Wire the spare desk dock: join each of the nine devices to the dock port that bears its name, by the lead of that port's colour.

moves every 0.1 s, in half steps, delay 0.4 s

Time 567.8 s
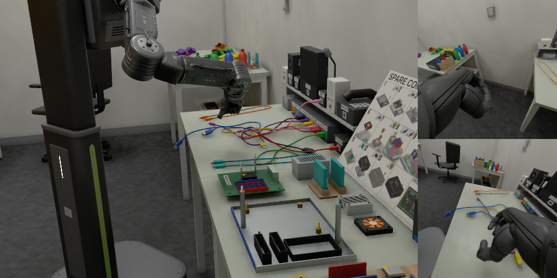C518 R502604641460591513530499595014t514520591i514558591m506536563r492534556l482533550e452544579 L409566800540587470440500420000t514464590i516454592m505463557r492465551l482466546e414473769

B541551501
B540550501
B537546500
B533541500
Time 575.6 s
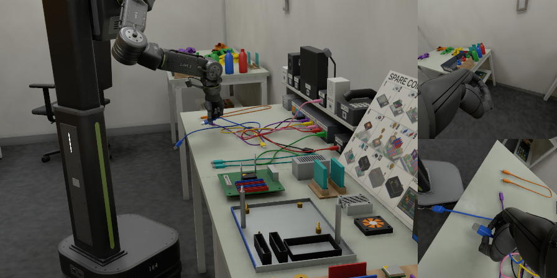C518 R494619674491591460516541590002t515529589i515549592m506537554r492534549l482534544e433546643 L399566860540587470440500420000t514464590i516454592m505463557r492465551l482466546e404473831

R515490548531562506500r500501499
R522492545526564501500
R528494544523566498500e462546548
R530494543519566496500
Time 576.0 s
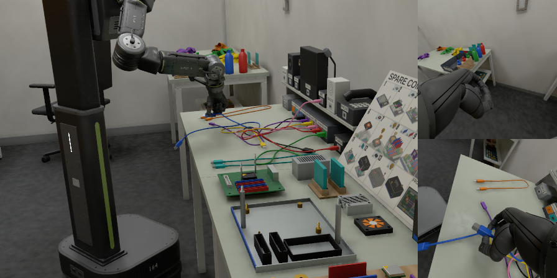C518 R495617683472595486545526585002t515529589i515549592m506538553r492535548l482535543e430552647 L399566860540587470440500420000t514464590i516454592m505463557r492465551l482466546e404473831

R530492543518564493500
R528492544518564493500e466526536
R528492544518564491500e471510521
R528494542516566489500e475506515
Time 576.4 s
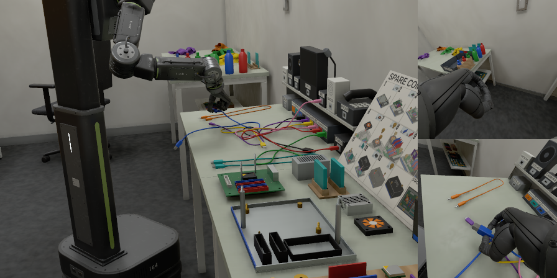C518 R500615693472594517579513560002t515529589i515549592m506538552r492535547l482535543e424560655 L399566860540587470440500420000t514464590i516454592m505463557r492465551l482466546e404473831

R534494535512566488500e478518530
R539496530510566490500e482534551
R547496521506566491500e489544569
R550498514503566493500e498550581
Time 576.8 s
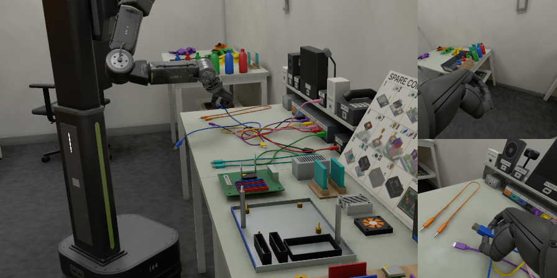C518 R505614701484593533595506530002t515529589i515549592m506538552r492535547l482535543e419563660 L399566860540587470440500420000t514464590i516454592m505463557r492465551l482466546e404473831

R553498510501566494500e509550587
R555500509499566494500e519550591
R555500509499566494500e529544593
R555500509499568496500e539540593
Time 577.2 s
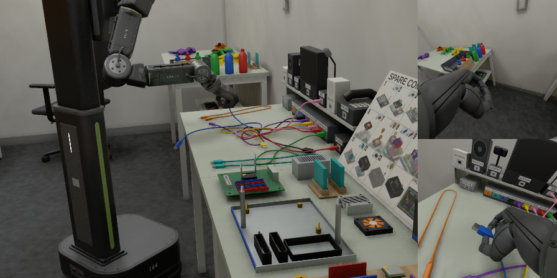C518 R515614707507591541599499484002t515529589i515549592m506538552r492535547l482535543e416570671 L399566860540587470440500420000t514464590i516454592m505463557r492465551l482466546e404473831

R555500511497568495500e550534589
R557500509497568495500e563528584
R569502501495568495500e579522589
R583504490493566497500
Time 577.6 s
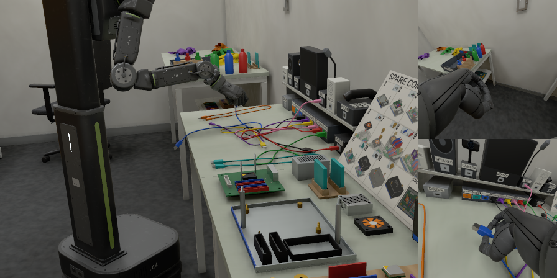C518 R524614708524590536587496451002t515529589i515549592m506538552r492535547l482535543e421578687 L399566860540587470440500420000t514464590i516454592m505463557r492465551l482466546e404473831

R603508475490562498500
R615512465488558500500
R614516459488552500500
R605518461490546500500
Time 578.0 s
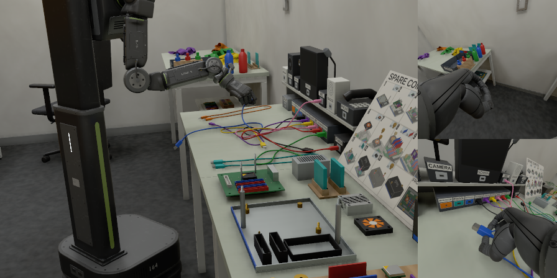C518 R536614709539590521559494420002t515529589i515549592m506538552r492535547l482535543e434583702 L399566860540587470440500420000t514464590i516454592m505463557r492465551l482466546e404473831

R581528469494534501500
R559538481496526501500
R537542489498516502500
R523536496498510502500
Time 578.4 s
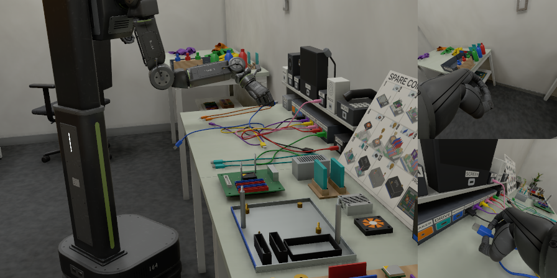C518 R557617703544590501528488405002t515529589i515549592m506538552r492535547l482535543e458579714 L399566860540587470440500420000t514464590i516454592m505463557r492465551l482466546e404473831

R513526498500506500500
hold
R500504500
R500500500500500500500
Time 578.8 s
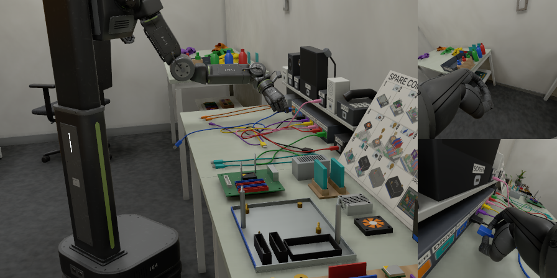C518 R568625700543590492513485402002t515529589i515549592m506538552r492535547l482535543e472574717 L399566860540587470440500420000t514464590i516454592m505463557r492465551l482466546e404472831

R498498500
hold
hold
hold
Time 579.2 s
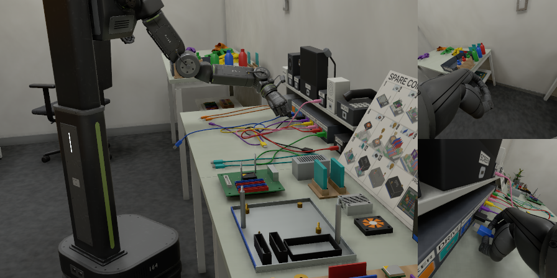C518 R569627700543590492512485402002t515529589i515549592m506538552r492535547l482535543e474572717 L399566860540587470440500420000t514464590i516454592m505463557r492465551l482466546e404473831

R504502503494504501500
R507504503489508504500 Li500503499
R509506506487510504500
R507504503487508504500
R504500503491506502500 Li501502499
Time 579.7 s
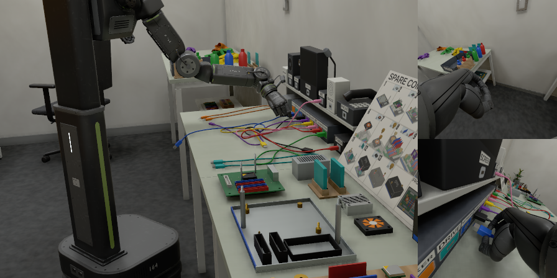C518 R569627700542590491512485402002t515529589i515549592m506538552r492535547l482535543e474572717 L399566860540587470440500420000t514464590i516454592m505463557r492465551l482466546e404473831

hold
hold
hold
hold
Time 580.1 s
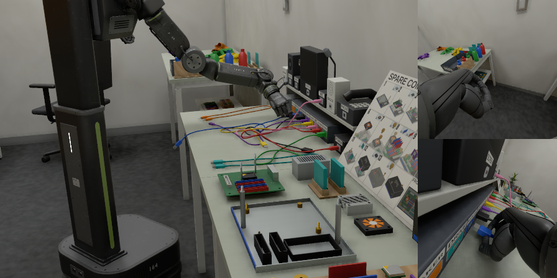C518 R571628700539590481507477403002t515529589i515549592m506538552r492535547l482535543e481567719 L399566860540587470440500420000t514464590i516455592m505463557r492465551l482466546e404473831

hold
hold
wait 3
R498496500498500500500
R500496500
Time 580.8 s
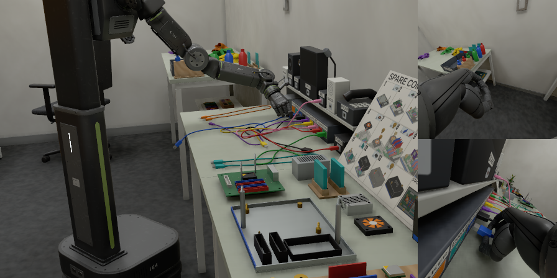C518 R571628700539590481506477403002t515529589i515549592m506538552r492535547l482535543e482567719 L399566860540587470440500420000t514464590i517455592m505463557r492465551l482466546e404472831

R502496500498500502500
R502498500
R502498500
R502498498
R504496499
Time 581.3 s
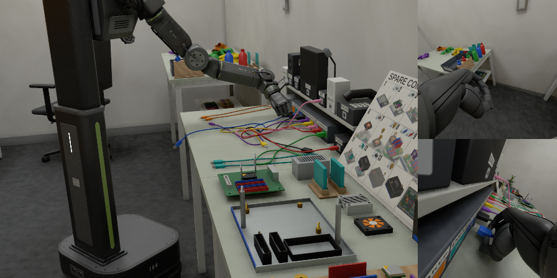C518 R571628700539590480506476403002t514529589i515549592m506538552r492535547l482535543e483566720 L399566860540587470440500420000t514464590i517455592m505463557r492465551l482466546e404473831

R506498499500500498500
R506496501
R506496501501500496500
hold
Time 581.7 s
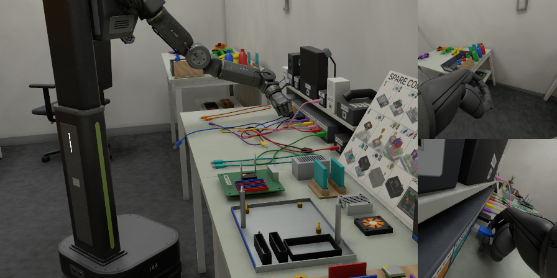C518 R572628700538590480507475403002t514529589i515549592m506538552r492535547l482535543e484565720 L399566860540587470440500420000t514464590i517455592m505463557r492465551l482466546e404472831

hold
hold
R502496502502498492500t506524484i507474479r499501500
R502494502503498486500t506524483i507474478
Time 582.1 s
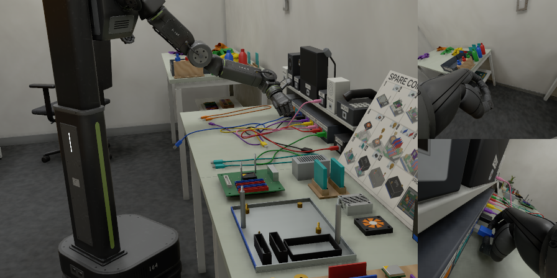C518 R573628700540590480506475403002t513529589i515550592m506538552r492535547l482535543e486563720 L399566860540587470440500420000t514464590i517455592m505463557r492465551l482466546e404473831

R503494505503496482500t506525483i507474477
R505492505503498482500
R507494507501498484500t506525482i507473477
R509492508501498486500 Li500501499
